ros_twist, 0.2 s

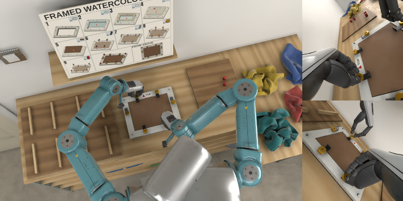R 404 -43 875, -1 -1 -100, 99 17 -1, 6, tips 15 37 124, 24 57 125, 6 58 126. L 589 62 875, -1 1 -100, -29 96 1, 7, tips 15 -36 125, 24 -57 125, 7 -58 126. Base. Camera 65 119 2159, 35 -9 -93, -25 -97 0

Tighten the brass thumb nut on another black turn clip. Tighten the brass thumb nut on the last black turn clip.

right_twist: {linear: {x: 0.001, y: -0.004, z: -0.002}, angular: {x: 0.02, y: -0.01, z: 1.67}}
right_gripper: {position: 0.006}
right_thumb: {thumb_x: 0.000, thumb_y: 0.000, thumb_z: 0.000}
right_index: {index_x: 0.000, index_y: 0.000, index_z: 0.000}
right_middle: {middle_x: 0.000, middle_y: 0.000, middle_z: 0.000}
left_twist: {linear: {x: -0.003, y: -0.002, z: -0.002}, angular: {x: 0.05, y: 0.01, z: 1.65}}
left_gripper: {position: 0.006}
left_thumb: {thumb_x: 0.000, thumb_y: 0.000, thumb_z: 0.000}
left_index: {index_x: 0.000, index_y: 0.000, index_z: 0.000}
left_middle: {middle_x: 0.000, middle_y: 0.000, middle_z: 0.000}
cmd_vel: {linear: {x: 0.000, y: 0.000}, angular: {z: 0.00}}
